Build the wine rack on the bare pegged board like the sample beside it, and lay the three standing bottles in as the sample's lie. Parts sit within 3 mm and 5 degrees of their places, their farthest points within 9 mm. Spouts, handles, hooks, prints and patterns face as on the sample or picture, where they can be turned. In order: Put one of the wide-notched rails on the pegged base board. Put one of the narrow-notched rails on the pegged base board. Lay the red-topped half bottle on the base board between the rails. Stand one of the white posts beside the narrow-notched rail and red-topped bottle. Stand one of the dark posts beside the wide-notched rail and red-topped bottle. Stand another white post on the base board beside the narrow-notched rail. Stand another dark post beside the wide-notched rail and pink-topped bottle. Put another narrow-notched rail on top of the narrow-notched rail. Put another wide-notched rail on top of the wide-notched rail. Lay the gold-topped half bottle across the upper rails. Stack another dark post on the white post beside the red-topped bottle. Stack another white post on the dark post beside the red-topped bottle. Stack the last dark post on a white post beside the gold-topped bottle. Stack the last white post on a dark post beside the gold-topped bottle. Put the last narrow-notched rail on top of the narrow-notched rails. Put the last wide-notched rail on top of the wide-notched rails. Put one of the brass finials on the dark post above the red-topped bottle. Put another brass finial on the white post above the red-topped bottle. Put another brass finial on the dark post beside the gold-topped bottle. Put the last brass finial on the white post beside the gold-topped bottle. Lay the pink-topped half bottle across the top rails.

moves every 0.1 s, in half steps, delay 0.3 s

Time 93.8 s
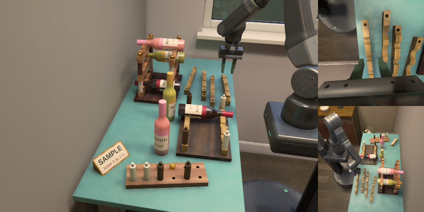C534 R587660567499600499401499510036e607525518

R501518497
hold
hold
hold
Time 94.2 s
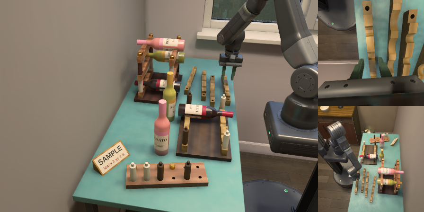C534 R590673573499600499400499509036e603533529

hold
hold
R498500496
hold
R500498496
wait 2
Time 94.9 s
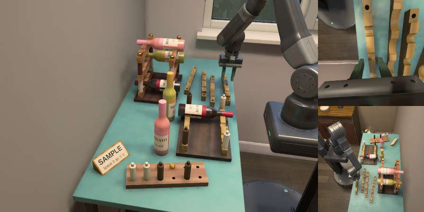C534 R590673573499600500400499509036e602534529

R499520498
R499540498
R499552498
R499552498
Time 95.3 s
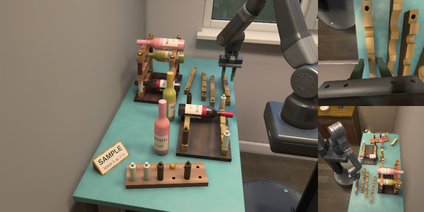C534 R590673573499600500400499509036e602534529

R501548497
R501538497
R501522497
hold
